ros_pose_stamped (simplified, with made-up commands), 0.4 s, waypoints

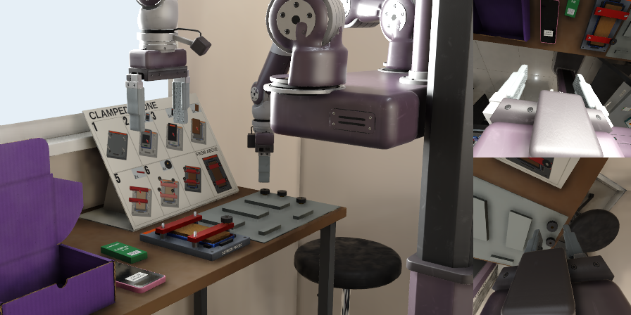R 535 -331 53, -1 1 -100, 60 -80 -1, 44. L 311 269 303, 0 0 -100, 0 -100 0, 94. Base. Camera -544 1087 497, 62 -75 -22, -77 -64 0
right_pose: {position: {x: 0.5351, y: -0.3306, z: 0.0531}, orientation: {x: -0.949, y: -0.315, z: 0.001, w: 0.005}}
right_gripper: {position: 0.0443}
left_pose: {position: {x: 0.3106, y: 0.2685, z: 0.3034}, orientation: {x: -1.000, y: 0.000, z: 0.001, w: 0.000}}
left_gripper: {position: 0.0940}
base: {forward: 0.0000, left: 0.0000, turn_left: 0.000}

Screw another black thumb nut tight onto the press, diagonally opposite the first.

right_pose: {position: {x: 0.5320, y: -0.3299, z: 0.0155}, orientation: {x: -0.949, y: -0.315, z: 0.000, w: 0.002}}
left_pose: {position: {x: 0.3105, y: 0.2690, z: 0.3033}, orientation: {x: -1.000, y: 0.000, z: 0.001, w: 0.000}}
base: {forward: 0.0001, left: 0.0000, turn_left: 0.000}
